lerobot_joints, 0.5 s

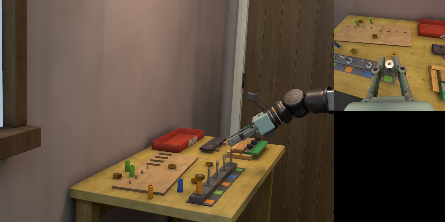R joints 13 78 56 56 43 -33 126, 775 -81 874, 80 20 -57, 24 -97 0, 22. Torso joints 637. Camera 415 1450 1220, 35 -92 -17, -93 -37 4
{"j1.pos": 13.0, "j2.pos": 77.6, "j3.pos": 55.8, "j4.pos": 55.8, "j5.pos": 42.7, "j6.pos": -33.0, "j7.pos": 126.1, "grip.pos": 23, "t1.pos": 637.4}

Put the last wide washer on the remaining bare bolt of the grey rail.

{"j1.pos": 13.0, "j2.pos": 76.9, "j3.pos": 55.7, "j4.pos": 55.7, "j5.pos": 43.4, "j6.pos": -32.6, "j7.pos": 125.3, "grip.pos": 12, "t1.pos": 637.4}
